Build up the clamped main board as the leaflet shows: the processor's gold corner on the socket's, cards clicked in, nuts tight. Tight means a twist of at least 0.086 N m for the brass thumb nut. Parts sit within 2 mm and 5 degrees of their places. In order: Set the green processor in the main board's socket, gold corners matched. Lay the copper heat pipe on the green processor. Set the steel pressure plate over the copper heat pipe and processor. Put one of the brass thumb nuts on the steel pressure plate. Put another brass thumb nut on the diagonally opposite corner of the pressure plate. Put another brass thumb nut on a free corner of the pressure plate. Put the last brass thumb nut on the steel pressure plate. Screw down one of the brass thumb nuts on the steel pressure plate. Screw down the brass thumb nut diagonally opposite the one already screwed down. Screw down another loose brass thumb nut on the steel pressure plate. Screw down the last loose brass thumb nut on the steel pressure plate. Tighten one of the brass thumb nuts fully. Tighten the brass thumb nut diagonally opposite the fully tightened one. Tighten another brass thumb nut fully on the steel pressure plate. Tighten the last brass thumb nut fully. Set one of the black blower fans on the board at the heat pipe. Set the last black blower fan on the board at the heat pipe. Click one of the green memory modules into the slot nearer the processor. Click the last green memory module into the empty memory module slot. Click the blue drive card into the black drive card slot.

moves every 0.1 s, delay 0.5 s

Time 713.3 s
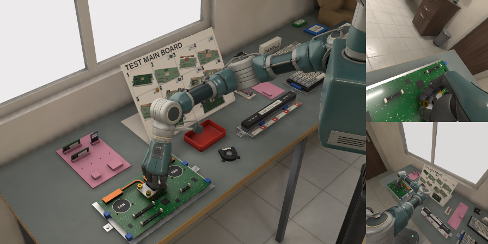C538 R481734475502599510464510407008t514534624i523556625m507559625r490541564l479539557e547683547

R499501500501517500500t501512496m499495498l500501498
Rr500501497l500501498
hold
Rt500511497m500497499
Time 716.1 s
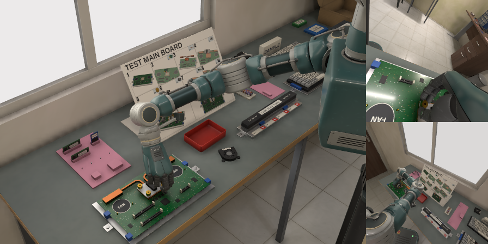C538 R481734475496599510540511409012t515532625i523559625m507560625r491540566l479539560e538677536

R497501501500552502500m498488495r500500497l501501497
R495501502500552502500
R493501504501552501500t500511496i500499500m497486495r499500497l500500498
R492501507502553501500r499500497l500500498
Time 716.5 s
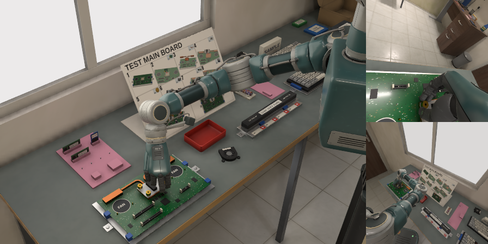C538 R481734475499599511503511401012t514533625i523556625m507565627r491540564l478539558e543680542

R492500510502555502500t499496502i501502501m497492498l500500498
R492500513502543502500t499494503m497494498r500501498l500501498
R495501511501522501500t500498501i501500500m499499500r500502500l500501500
R500503507502507500500t496504499i499496499m499495498r500502500
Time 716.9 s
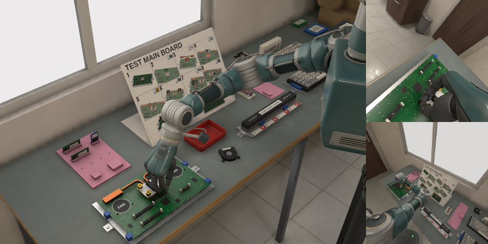C538 R483734473505600507437509423001t517543622i523554624m509565627r491540561l479540555e550684550

R501502505t494507497i499495498m499494497r500501499l500501499
hold
R500502504502498500500t493504498i499497499m500496498l500500499
R500502504501495500500t493496501i500502500m501500500r500499502l501498502
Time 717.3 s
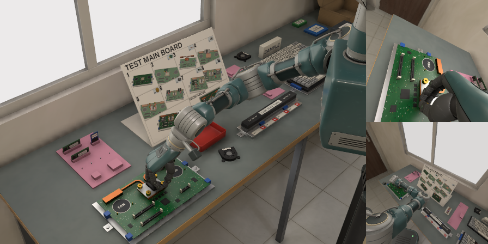C538 R481733474507600502403507475000t522542623i524556625m506558625r490541558l478540553e553690546

R501499504501485499500t492489502i500506501m501505501r500499507l501497504
R501495504501471499500t492488503i501507501m500506501r500500505l500499504
R501494503502459500500t490487503m500505501r500500504l500500503
R501496502501453500500t491491501m500502500r500499503l500500502
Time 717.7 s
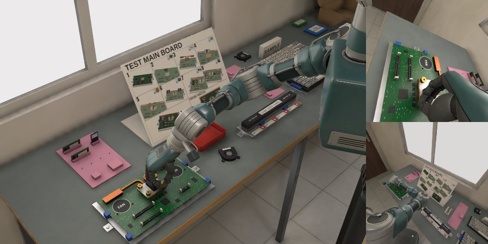C538 R481734474507600503403507478000t523544622i523555624m506557624r490542558l478542552e553691545

R501499499500450499500t497497500i500501500r500499503
R501499498500450499500t501501500l500500502
R501500497500450500500
R502502498500450500500t502502500
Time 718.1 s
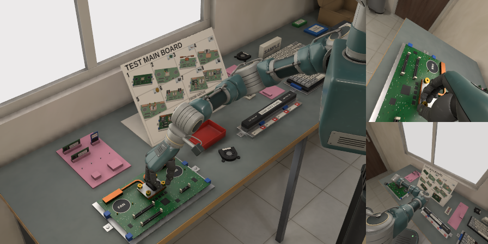C538 R481732475506600506413508451013t518533624i524561625m506562625r490541563l478539556e553688548

R502504499500450500500l501500501
R502505499500451499500
R502503499500463499500
R501501499500482500500
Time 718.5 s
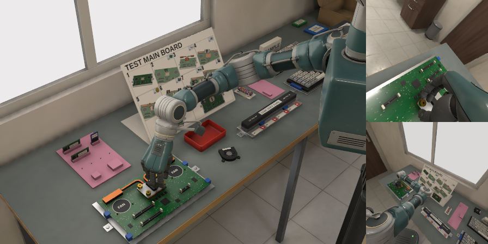C538 R481732476502599511465511407018t514529625i524563625m507563625r490540566l478539558e548681550

hold
hold
Rt500502499i500499500
R501500499500503500500t500507499i500495500m500495500
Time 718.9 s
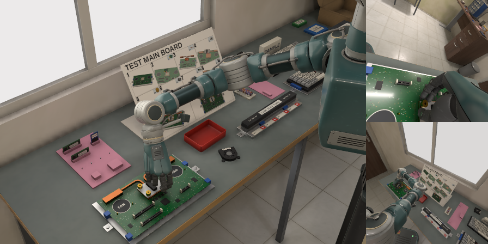C538 R481734476496599510533511406017t515530625i524563625m507563625r490540566l479539559e540677540

R501500498500507500500t500506500
R500500499500515500500t500499500i500494500m500495500
R500500498500523500500t501502499i499499499m500500499
R500501499500536500500t501509497i499498499m500498499r500500498l500500499e515507523
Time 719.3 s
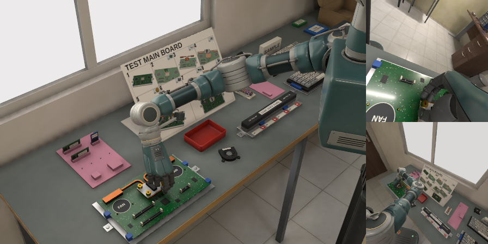C538 R481734476495599510541511410017t515531625i524563625m507563625r490540566l479539559e538676536

R500501499500547501500t501513496i499497498m499496498r500500497l500500497
R500500499500551501500t501508498i500498499m500498499
R500500499499551501500t502508498i499496499m500497499r500500497l501500497e521517515
R499500499499551500500m500496498r500500497e520522506
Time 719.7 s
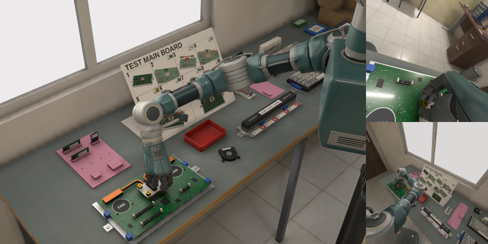C538 R481734476497599510527511404010t515533625i524557626m507558625r490540566l479539559e539677538

R497501501500552500500t504511497i499497499r500500497l501501498
R496502503501553500500t504513496i500498499m498494498r500500497l500500498
R498503502501552500500t501513496i500497499l500500498
R499502502501537500500t499512496r500501497l500500498
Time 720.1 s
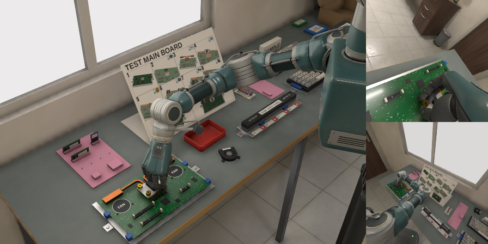C538 R481734475502599510464510407008t513535624i524557625m507559625r490540563l479539557e547680548

R499502502501517500500t498512496l500501498
hold
Rt497512496i499498499m500496498r499501499l500501499
Rt498510496
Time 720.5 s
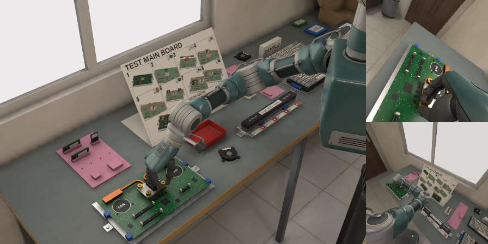C538 R481734475506600505411508455006t518535624i523555624m506558624r490540560l479540554e553689549

R500501502501498499500t499504499i500499500m500498500r500500499
R500501502501494499500t501500500i501500500m500501500r501499500
R500498501501482499500t500499500i500501500
R500494501501468499500t500499500i500502500m500502500r500500501l500499501
R501494500501458499500t499498500i500502500m500503500
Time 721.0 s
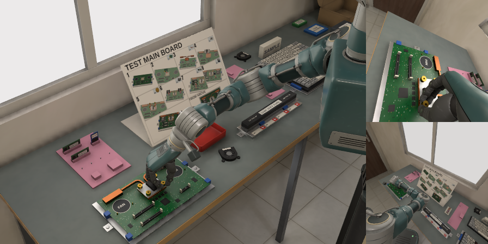C538 R481734475506600503403507477006t517535624i523554624m506558624r490541557l479541552e554693545

R501497500501453499500i500502500
R502499499500450500500
R501499499500449500500
R502501499500450499500
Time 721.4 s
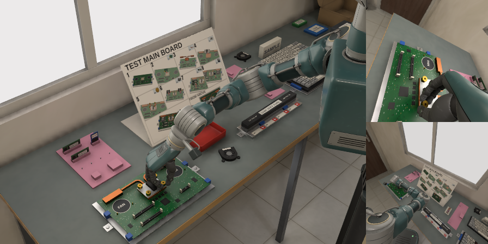C538 R481734475507600504406508466008t518533625i524555624m506558625r491540557l479541551e554691547

R502503498500450499500i499499499
R502504498500450499500
R501504499500452500500
R501503499500467500500i500499500
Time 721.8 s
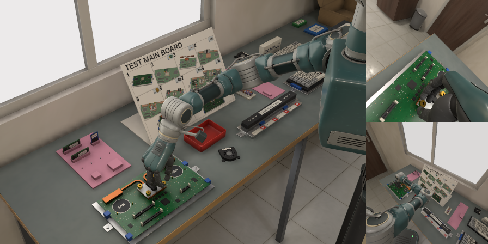C538 R481732476504600509445510417013t518532625i524559625m506561625r491541558l478540552e550684550

R501501499500485500500
hold
hold
R501500500500503500500t497502500i501502501m500500501r500499506l501499506
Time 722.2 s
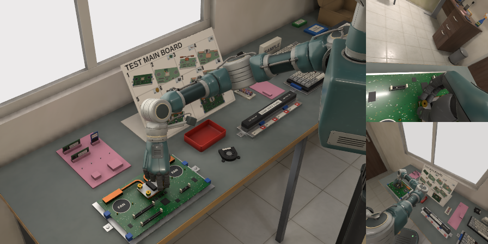C538 R481733476498599511513511401013t518531625i523559624m506561625r491541558l478540552e542679542

R500500499500507500500t497505500i501499501m500496501r500500508l501499507
R500499499500515500500t498505500
R500499499500524500500t500501500m500499500
R500500500500537501500t500505498i499500500m500497498
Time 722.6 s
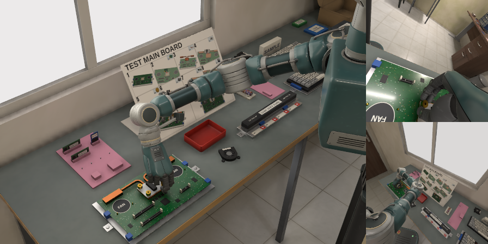C538 R481734476495599510542511410013t518531625i523558624m506561625r491541558l478540552e538677536

R499500500500548501500t501511496i499498499m499493496r499500498l500500498e520508528
R498500500500552501500t502516495i499496498m499489495r499500497
R496501501500552501500t502515495l501500497
R494501502501552501500r500500497l501501497
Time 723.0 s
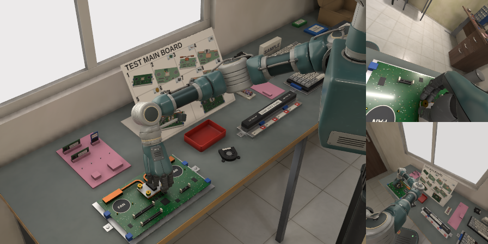C538 R481734476496599510532511406012t515533625i524558625m506562627r491540565l479539559e540678538

R493501505501553501500r500500497
R492501507502554501500l500500498
R492501511502554502500t500498501i500501501m496491497r500501497l500500498
R492500513502539502500t499494502i500503501m496494498l500500498
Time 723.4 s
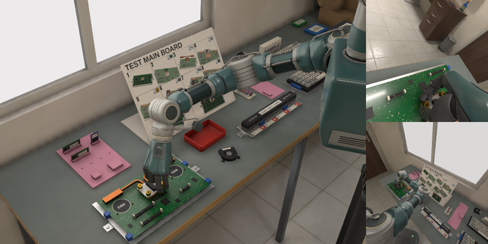C538 R482734475502600510473510404011t514535624i523556624m508567627r490541564l479539558e547682548

R497502510501518501500t499495502i500501501l500501499
R500502506502505500500t495501500i499497499m500496499
R501502505t494506498i499495498m500495497r500501499l500501499
Rm500495498
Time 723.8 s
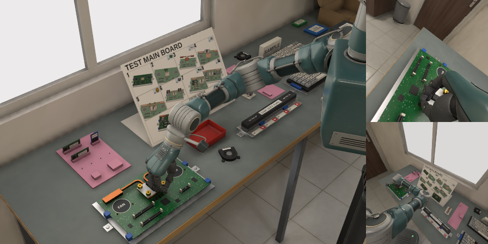C538 R483734471508600504417509446000t516545621i523555624m510564627r490540561l479540555e552688548

R501502504502498500500t493502499i500498499m500497498r500501500l501500500
R501502504502494500500t492494501i500502500m500502500r500498503l501498503
R501499504501482499500t491487503i501506501m500505501r500498507l501498505
R501495504501468499500t491486503m500505501
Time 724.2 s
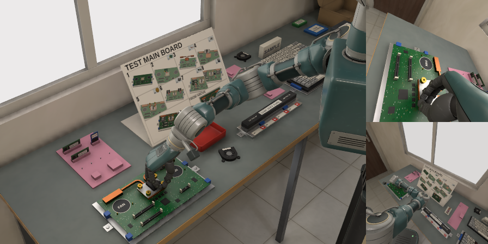C538 R480733474507600502403507477000t524544622i523557625m506558625r490541559l478540553e553691546

R501495503501457500500t490486503m500504501r500500504l500500502
R501498501501452500500t492491501r500500502l500500502
R501499498500451500500t498497500i500501500
R501499498500451500500t501501500r500500501l500500502
